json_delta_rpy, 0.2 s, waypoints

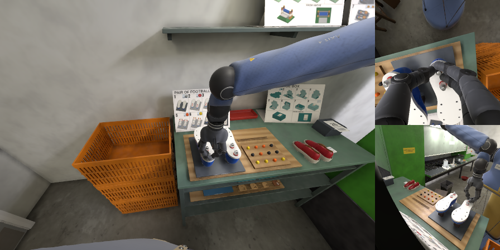R 520 63 149, 0 -1 -100, -20 98 -1, 2, tips 0 -16 176, 15 1 175, -15 16 177. Base. Camera 135 27 638, 72 29 -64, 37 -93 0

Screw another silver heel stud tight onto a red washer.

{"arm": {"position": {"x": 0.9, "y": 2.8, "z": 0.1}, "rotation": {"roll": 0.0, "pitch": 0.1, "yaw": -23.8}, "grip": 0.00, "thumb": {"thumb_x": 0.0, "thumb_y": 10.9, "thumb_z": -4.5}, "index": {"index_x": 0.0, "index_y": 4.6, "index_z": 2.3}, "middle": {"middle_x": 0.0, "middle_y": -10.3, "middle_z": -4.0}}, "base": {"forward": 0.1, "left": 0.1, "turn_left": 0.0}}
